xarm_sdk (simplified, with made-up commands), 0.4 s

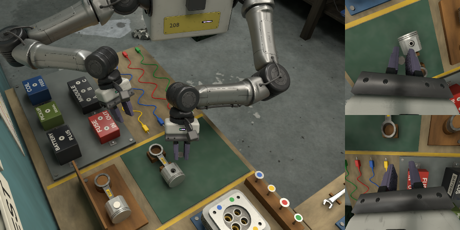R 386 -297 133, 39 22 -89, 49 -87 0, 29. L 536 -153 91, 51 -11 -85, -20 -98 0, 18. Base. Camera 1018 -331 852, -63 19 -75, 24 97 4
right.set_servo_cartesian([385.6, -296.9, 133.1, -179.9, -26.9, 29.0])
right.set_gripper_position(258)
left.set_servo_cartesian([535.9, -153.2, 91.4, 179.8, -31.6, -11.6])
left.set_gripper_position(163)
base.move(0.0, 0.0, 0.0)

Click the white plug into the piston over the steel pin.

right.set_servo_cartesian([385.5, -297.0, 133.1, -179.9, -26.9, 29.0])
left.set_servo_cartesian([548.6, -163.6, 89.6, 180.1, -31.2, -11.6])
left.set_gripper_position(1)
base.move(-0.1, -0.1, 0.0)
